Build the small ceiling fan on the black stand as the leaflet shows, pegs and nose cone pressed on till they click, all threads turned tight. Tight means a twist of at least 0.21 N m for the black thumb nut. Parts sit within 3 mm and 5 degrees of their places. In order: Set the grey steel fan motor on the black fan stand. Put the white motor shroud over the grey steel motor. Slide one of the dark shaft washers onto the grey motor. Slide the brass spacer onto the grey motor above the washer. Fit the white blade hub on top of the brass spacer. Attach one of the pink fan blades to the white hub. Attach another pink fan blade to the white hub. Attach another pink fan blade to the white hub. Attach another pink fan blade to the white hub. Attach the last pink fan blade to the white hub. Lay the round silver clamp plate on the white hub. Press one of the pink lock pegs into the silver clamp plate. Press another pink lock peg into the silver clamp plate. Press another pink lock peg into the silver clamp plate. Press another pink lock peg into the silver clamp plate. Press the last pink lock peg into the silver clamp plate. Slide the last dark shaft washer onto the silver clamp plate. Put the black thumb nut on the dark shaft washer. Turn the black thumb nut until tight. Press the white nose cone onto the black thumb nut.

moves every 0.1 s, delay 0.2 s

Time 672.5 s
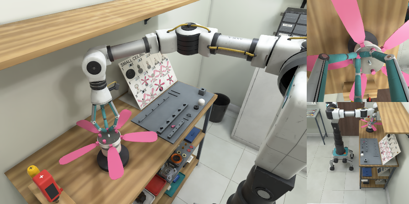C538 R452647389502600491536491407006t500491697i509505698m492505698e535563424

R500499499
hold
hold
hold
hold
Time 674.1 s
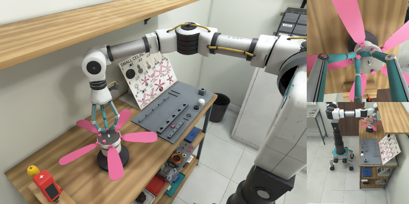C538 R452647389502600491536491407010t500490698i511507699m490506699e535563424

Rt500499500i503501501m499501500
R501497499500501500500
R502489499t500501500m499501500
R510483502i503500501
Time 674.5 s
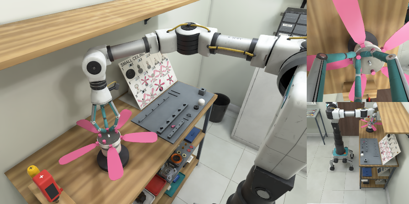C538 R452647390502600491536491407013t500487697i511507698m489507698e535563425

R524481508500502498500i501500500
R541485516500504497500t500499500m499500500
R557490524499506495500t500497501m498501501
R567493529499506495500t500496502i501501501m497501501
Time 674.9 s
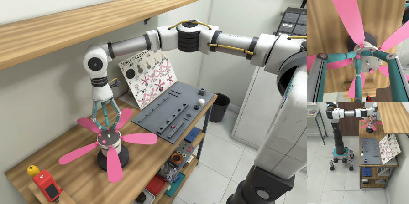C538 R455643391502600491535491407015t500488697i514508699m488508698e537561427

R572496531499507494500
R574497531499507494500t500498500
R574497531499507493500t500499500
R572500531499506493500
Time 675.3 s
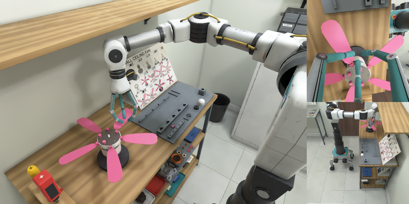C538 R474641400505599491529489405020t500484699i515508700m486509699e551558443

R568507531499506493500
R562520530498507493500
R555536529498507493500
R550548529499507493500e540521517
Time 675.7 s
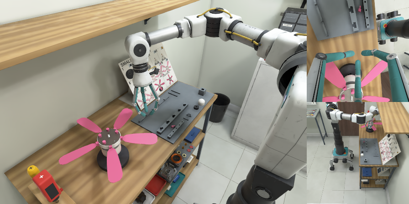C538 R499642412512599489520487403021t500483699i515508700m485509699e573558458

R546556529499507493500e534522513
R544557528499506494500e533523511
R542555527499506494500
R536549523500505496500
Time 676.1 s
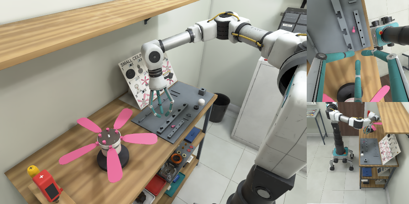C538 R514654420517598486512484402021t500483699i515508700m485509699e582563462

R526539516500504497500
R516528509
R508515504
hold
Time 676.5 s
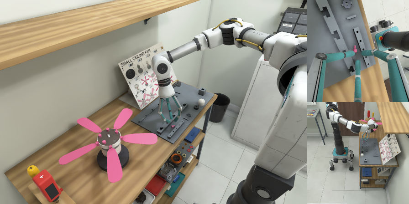C538 R526671428521596484505483402021t500483699i515508700m485509699e590570465

hold
hold
hold
Rt500506501i493496500m495502500
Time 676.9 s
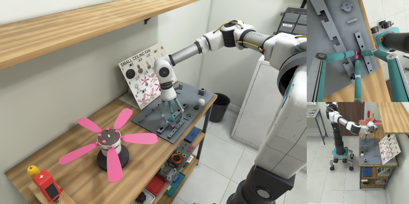C538 R528675430522596484504483402021t500483699i515508700m485509699e591572465

hold
Rt500507500i493496500
Rt500506499i496498499m499501500
hold
Rt500502500i499499500
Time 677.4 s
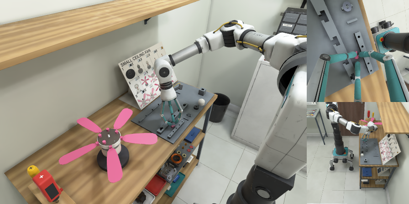C538 R528675430522596484504483402014t500491700i508504700m481511699e591572465

hold
hold
Ri499500500
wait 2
R500505498500501499500
R500510498500502499500
R500515497
R500516498500502500500
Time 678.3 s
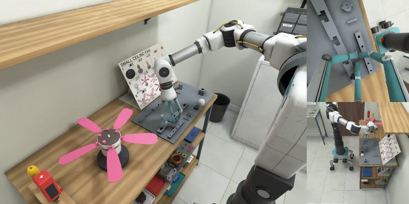C538 R528676430522596484504483402011t500493700i506504700m481511699e591573465

R501512498
hold
hold
Ri500499500
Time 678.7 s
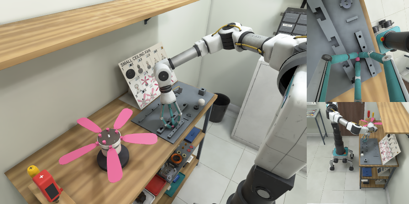C538 R528680429522596483502482402011t500493700i506504700m481511699e590575464

hold
Rt500501499
Ri499499500
hold
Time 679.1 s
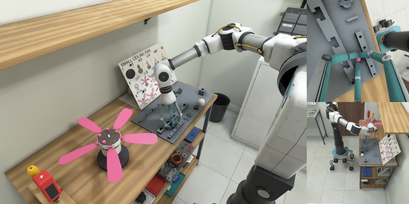C538 R528681429522596483502482402011t500493700i506503700m481511699e590575464

Ri499500500m504498501
Rm504498500
Rt500500501m504498500
Ri498501499m505497499
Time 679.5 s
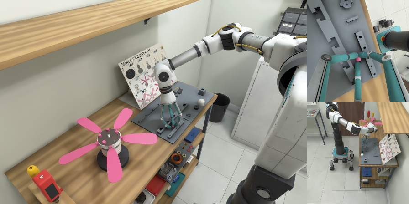C538 R528681429522596483502482402010t500494699i506503700m482511700e590575464

Rm506497499
Rm506496499
Rt500501500m507496498
Ri497501500m507496498
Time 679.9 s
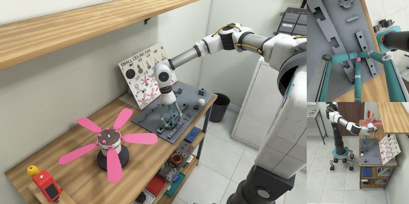C538 R528681429522596483502482402008t500493700i506503699m484509700e590575464

Rt500501499i496500500
hold
hold
hold
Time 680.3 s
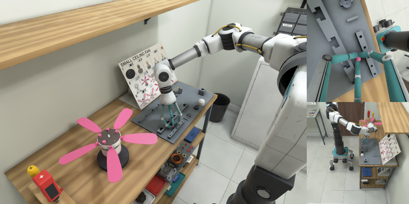C538 R528681429522596483502482402008t500493700i506503700m484509700e590575464

R500495499
R500489499
R498480499501499500500
R495473501501496500500
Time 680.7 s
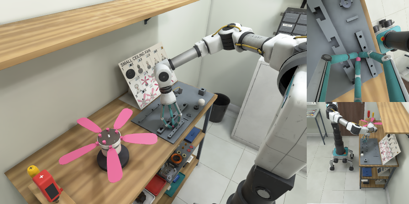C538 R528680429522596483502482402008t500493700i506503700m484509700e590575464

R483474508500486500500
R470480516500475500500
R455489525500463500500
R446498530500456500500
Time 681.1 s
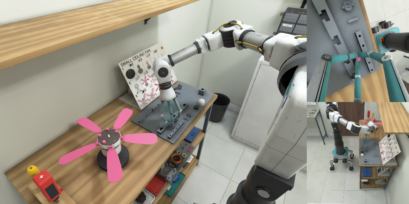C538 R526674430523596485506483402008t500493700i506503700m484509700e589572465

R447508530501455499500
R455515525501461500500
R470521517501473500500
R484523509501484501500
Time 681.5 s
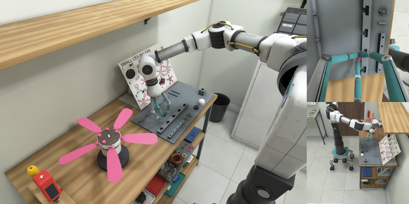C538 R509673441528596496551482416008t500493700i506503700m484509700e570572456

R494517504
hold
R500503500
hold
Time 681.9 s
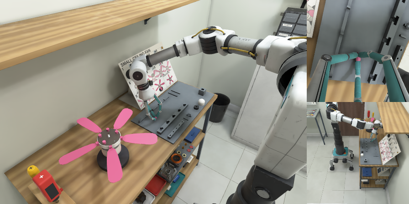C538 R504679445528596502566482427008t500493700i506503700m484509700e565575453

hold
hold
R500498498500500500500t500501500i500500499m502499499
R500498498500499500500t500501500i500500499m501500500
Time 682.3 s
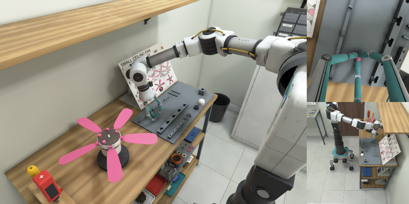C538 R503680445528596502566483427008t500493700i506503700m484509700e565576453

R500498498500500500500t500499500i500501500m499500500
R500497499t500498500i501501501m499500500
R500490499500500499500t500497500i502501501m499501500
R500483498500497498500t500497500i502501500m498501500e497490499
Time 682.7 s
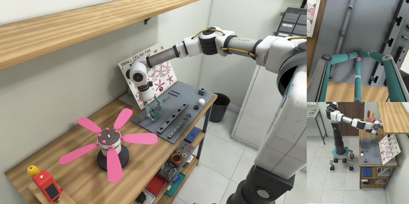C538 R503680445528596502566483427011t500492700i507504700m483509701e565576453

R499480497499487495500t500492500i508505500m495503500
R498483494499475490500t500487500i512507499m492505499
R497489493499463485500t500488500i511507499m492505499
R497492491498456482500m497502499
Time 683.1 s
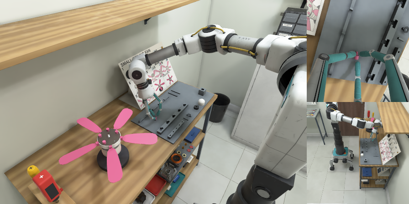C538 R503676445530595504571480432022t500485700i513507700m479511700e564573453

R497493490498452481500m501500500
R499494490498451481500m503498500
R499494490498450481500m504498500
R500495491498450480500m503498500
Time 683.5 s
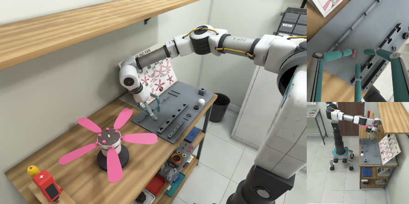C538 R503673443542589519589464471039t500476700i521512699m475514700e554572446

R500495491498450480500
R501495491498450480500
R501495491498450480500
R502494491498451481500
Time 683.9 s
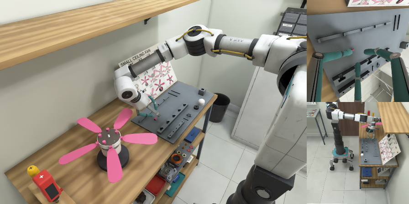C538 R503671443543580542581445520036t500476700i521512699m479512700e546570438

R502494492498453481500
R503495492498456482500e494482494
R503498494499465486500
R502502495499475490500
